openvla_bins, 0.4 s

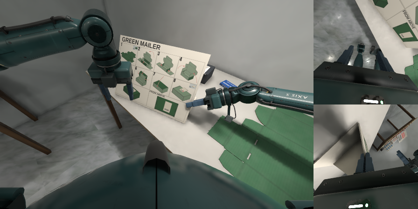R 140 0 514, -86 20 48, -42 27 -87, 3. L -129 -29 417, 0 66 75, 100 -1 1, 70. Base. Head 0 49. Camera 474, 0 -66 -75

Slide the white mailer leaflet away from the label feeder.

98 104 148 128 128 128 1 128 128 128 128 128 128 161 128 128 128 128 128
